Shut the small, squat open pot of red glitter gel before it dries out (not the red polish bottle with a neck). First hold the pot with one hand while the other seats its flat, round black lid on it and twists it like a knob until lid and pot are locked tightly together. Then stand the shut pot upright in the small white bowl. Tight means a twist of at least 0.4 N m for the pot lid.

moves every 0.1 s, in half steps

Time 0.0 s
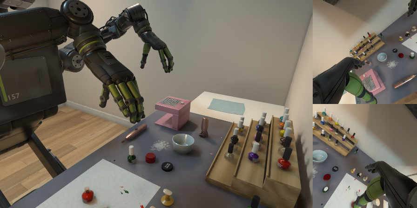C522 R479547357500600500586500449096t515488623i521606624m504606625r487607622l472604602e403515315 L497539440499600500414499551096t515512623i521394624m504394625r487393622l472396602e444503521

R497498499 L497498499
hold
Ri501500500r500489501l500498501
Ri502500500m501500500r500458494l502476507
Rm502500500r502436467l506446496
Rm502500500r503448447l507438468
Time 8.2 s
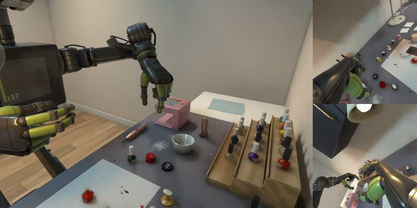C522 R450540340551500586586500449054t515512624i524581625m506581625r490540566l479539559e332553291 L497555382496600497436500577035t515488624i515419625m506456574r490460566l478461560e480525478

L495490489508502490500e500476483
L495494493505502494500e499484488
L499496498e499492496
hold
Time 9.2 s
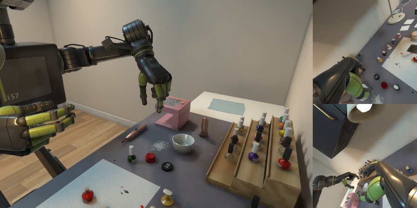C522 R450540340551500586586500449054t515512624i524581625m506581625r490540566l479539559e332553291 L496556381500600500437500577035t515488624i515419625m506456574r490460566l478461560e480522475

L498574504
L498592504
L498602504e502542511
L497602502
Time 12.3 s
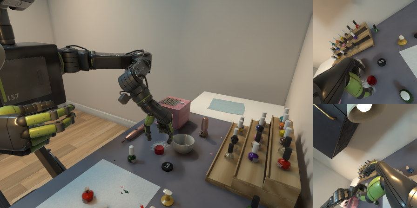C522 R450540340551500586586500449054t515512624i524581625m506581625r490540566l479539559e332553291 L503591392500600499403501524035t515488624i515419625m506456574r490460566l478461560e481539476

hold
hold
L498520501
L501542502
L501548502e499518496
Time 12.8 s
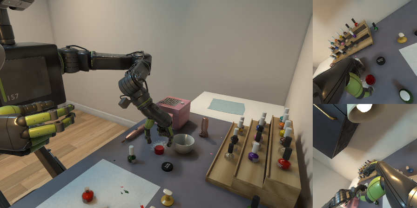C522 R450540340551500586586500449054t515512624i524581625m506581625r490540566l479539559e332553291 L503596392500600500403500524035t515488624i515419625m506456574r490460566l478461560e481541476

L499540503e499512496
L498522501
hold
hold
hold
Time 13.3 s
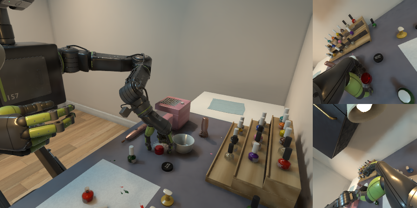C522 R450540340551500586586500449054t515512624i524581625m506581625r490540566l479539559e332553291 L503601392500600499403500524035t515488624i515419625m506456574r490460566l478461560e481543475

Lt500494500i500505500
hold
Li500505500
Lt500496500i500505500
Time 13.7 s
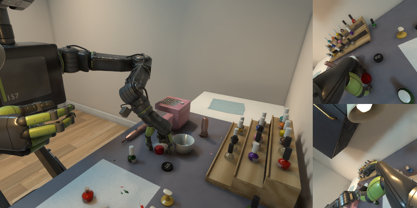C522 R450540340551500586586500449054t515512624i524581625m506581625r490540566l479539559e332553291 L503601392500600499403500525027t515483624i515424625m506456574r490460566l478461560e481543475

Lt500496500i500505500
Li500505500
Lt500496500i500505500
Lt500496500i500505500
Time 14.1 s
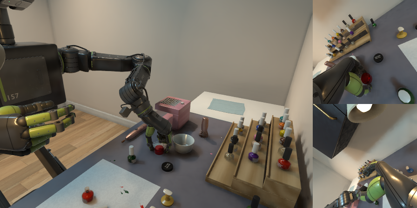C522 R450540340551500586586500449054t515512624i524581625m506581625r490540566l479539559e332553291 L503601392500600499403500525020t515478624i515430625m506456574r490460566l478461560e481543475

Lt500496500i500505500
Lt500496500i500505500
Lt500498499i500503499
Lt500493498i500507498m500500498r500500498l501500498
Lt500488497i501511497m500500497r500500497
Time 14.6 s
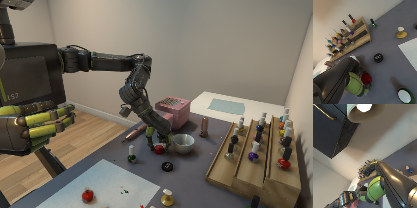C522 R450540340551500586586500449054t515512624i524581625m506581625r490540566l479539559e332553291 L503601392500600499403500524017t515476624i515433625m506456573r490460565l479461559e481543475

Lt501487497i502512497m500500497l501500497
Li502512497m500500497r500500497
Lm500500497r500500497l501500497
Lm500500497
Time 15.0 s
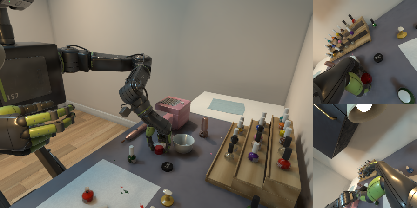C522 R450540340551500586586500449054t515512624i524581625m506581625r490540566l479539559e332553291 L503601392500600499403500524016t515476624i516433625m506456569r490460561l479461556e481543475

Lm500500497r500500497l500500498
Lm500500497l500500498
hold
Re501486497 Lm500500497r500499498l500499498
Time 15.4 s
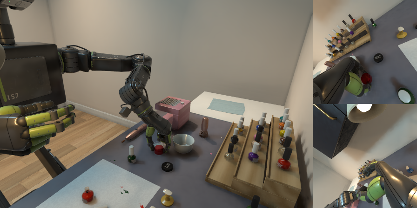C522 R450540340551500586586500449054t515512624i524581625m506581625r490540566l479539559e332553291 L503601392500600499403500524016t515476624i516433625m506456566r490460559l479461553e481543475

Re498470494
Re499472496
Re498478497 Lm500499498r499499498l500499499
Re501482497
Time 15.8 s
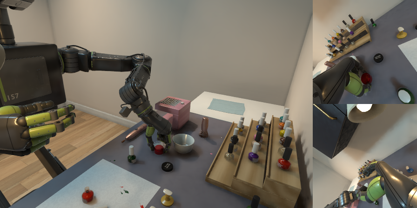C522 R450540340551500586586500449054t515512624i524581625m506581625r490540566l479539559e332547290 L503601392500600499403501525016t515476624i515433625m506456564r490459557l479460552e481543475

Re502490499
Re499490498 Lr500498499l500499499
hold
R501496504504504495500 L499478503
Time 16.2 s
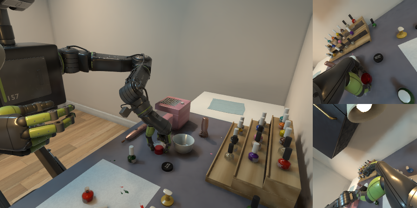C522 R450540340552500586586500448054t515512624i524581625m506581625r490540566l479539559e332545290 L503601392500600500403500525016t515476624i515433625m506455562r490457556l478458551e481543475

R502496511511510488500e505488497 L499450503
R502494518519518482500e515498497 L498422501500496500500
R506496523524526479500 L498402501500492500500
R508496526528530474500 L498392501500486500500
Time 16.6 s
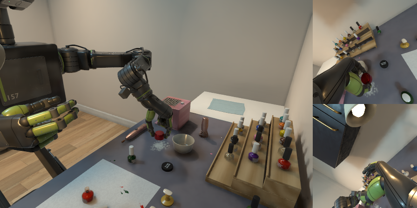C522 R451539342561483578579497438054t515512624i524581625m506582625r490540566l479539559e336545289 L503587392501600499402501522016t515476624i515433625m506455562r490457556l478458551e482536476

R509494528530532470500 L498388501501482502500e501446480
R510492529532534468500 L497388502501480502500e499442474
R512492531532534468500 L496388501500478500500e497442471
R513492530529532465500 L493390497500478500500
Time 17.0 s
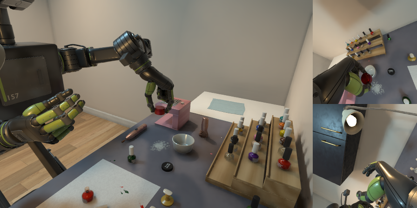C522 R454537347570454554560498420054t515512624i524581625m506582625r490540566l479539559e353557291 L503563392500600499400500507016t515476624i515433625m506455562r490457556l478458551e481525471

R515490529528528459500 L488392494500478500500e488430462
R516488530524524454500 L478394486500478500500e477408460
R516486530522520451500 L469396480500478500500e466394458
R516486530519520450500 L459400472500478500500e454392451
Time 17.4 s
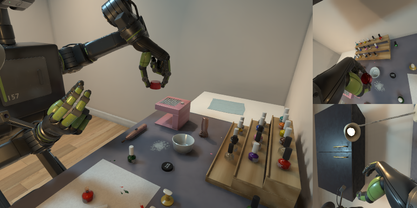C522 R458534352558425531544497410054t515512624i524581625m506582625r490540566l479539559e375575304 L499541389500600499400500490016t515476624i515433625m506455562r490457556l478458551e477506463

R519488531518520449500 L450408466502478499500e444396444
R519488531518518449500 L440418459503478501500e434404439
R518486529519518450500 L434424453500478500500e425410433
R518486526517518454500e573516596 L428434448500478500500e420426429
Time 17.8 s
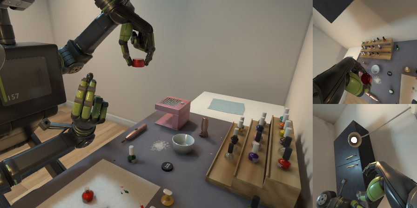C522 R461530359525404510527496404054t515512624i524581625m506582625r490540566l479539559e394582322 L486521380501600500404501471016t515476624i515433625m506455562r490457556l478458551e463485450

R518484526517516457500 L423446444500478500500e430452422
R515488521514514464500 L419466439500482500500e444476422
R510490515511510473500 L418488437500486500500e453492425
R506494508506506484500e528482527 L429506447e464500440
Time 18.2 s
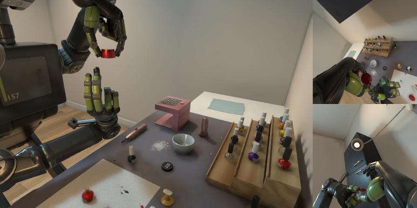C522 R463528362501400500517500401054t515512624i524581625m506582625r490540566l479539559e406581339 L469515367501600500409501460016t515476624i515433625m506455562r490457556l478458551e449478434

L444518461
L465514478498500501500
R499498503
hold
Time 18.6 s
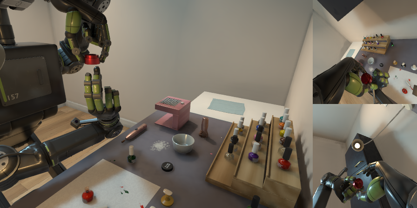C522 R463528362499400500516500401054t515512624i524581625m506582625r490540566l479539559e408580340 L463518362500600500409500459016t515476624i515433625m506455562r490457556l478458551e446479428

hold
hold
hold
R497496499
L497500499
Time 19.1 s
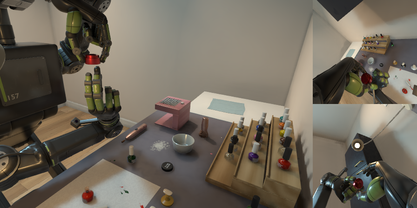C522 R463528362500400500516500401054t515512624i524581625m506582625r490540566l479539559e408580340 L463518362500600500409500459016t515476624i515433625m506455562r490457556l478458551e446479428

R497496499
hold
hold
L498512501e496496501
L501524502e492492503
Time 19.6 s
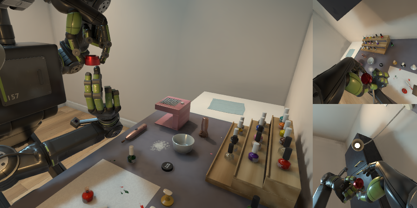C522 R463528362500400500516500401054t515512624i524581625m506582625r490540566l479539559e408580339 L463519362500600500409500459016t515476624i515433625m506455562r490457556l478458551e446479428

L501528502e498498501
L501524502e506504501
L501516502
L498504501
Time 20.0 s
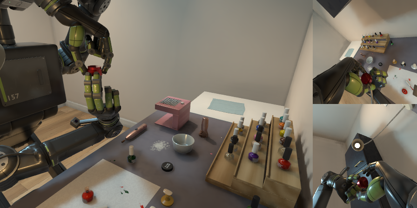C522 R463528362500400500516500401054t515512624i524581625m506582625r490540566l479539559e408580339 L464525362500600500409500459016t515476624i515433625m506455562r490457556l478458551e446479428

hold
hold
hold
Rt500506500i500495500m500495500
hold
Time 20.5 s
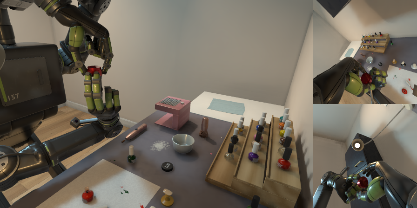C522 R463528362500400500516500401050t515515624i524579625m506579625r490540566l479539559e408580339 L464525362500600500409500459016t515476624i515433625m506455562r490457556l478458551e446479428

Rt500506500i500495500m500495500
Rt500504500i500495500m500495500
Rt500504500i500495500m500495500
Ri500495500m500495500
